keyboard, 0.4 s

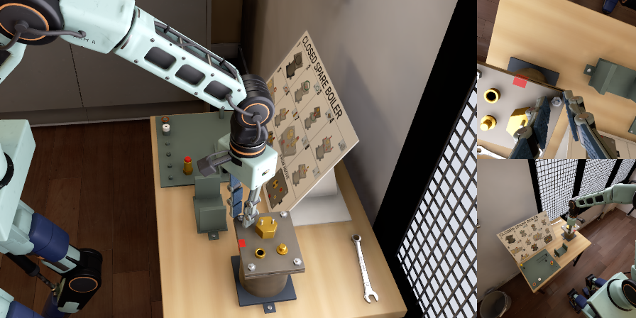R 46 797 655, 0 100 0, -69 0 72, 23. Base. Camera 1735, 3 70 71, 100 -5 0

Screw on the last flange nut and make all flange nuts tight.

> a1 r2 q45
